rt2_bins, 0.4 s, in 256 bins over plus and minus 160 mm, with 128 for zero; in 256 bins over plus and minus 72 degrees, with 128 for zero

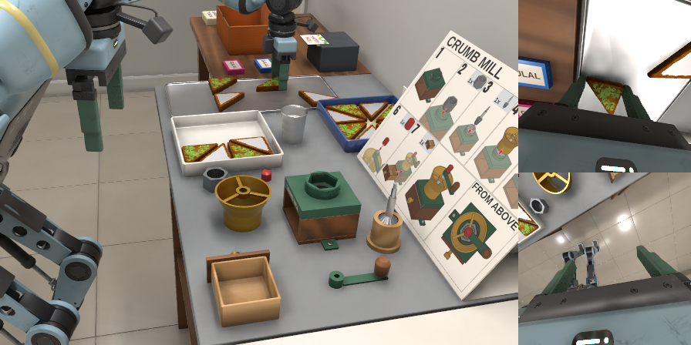R 354 -319 235, 0 0 -100, 0 -100 0, 110. L 614 343 20, 0 0 -100, 23 -97 0, 66. Base. Camera 552 -973 580, 1 84 -54, 100 1 4

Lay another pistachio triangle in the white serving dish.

0 128 128 128 128 128 128 0 128 128 141 128 128 128 115 128 128 128
